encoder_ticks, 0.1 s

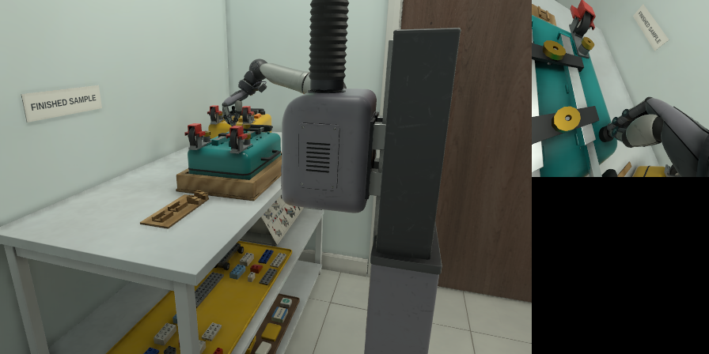R joints 136 84 55 68 -63 -76 -47, 462 -493 917, 0 0 -100, 88 47 0, 0, tips 13 38 104, 21 40 105, 6 40 104, -8 35 48. Torso joints 637. Base. Camera -87 718 1153, 32 -90 -31, -94 -33 -1
3594,3002,2672,2818,1327,1188,1517,0,13,38,104,21,40,105,6,40,104,-8,35,48,637,0,0,2048

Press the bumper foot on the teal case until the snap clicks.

3600,2998,2675,2818,1324,1181,1524,0,15,52,97,18,34,102,5,34,101,-8,36,48,637,0,0,2048
